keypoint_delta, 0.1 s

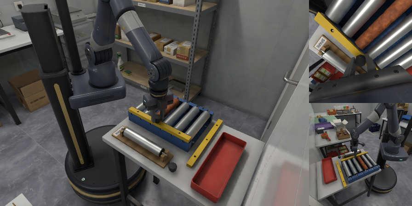R 21 558 621, 0 100 0, 90 0 45, 30. Base. Camera 1430, 1 61 79, 100 -1 0

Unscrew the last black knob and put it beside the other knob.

R500500499491501496510501506 B500500500
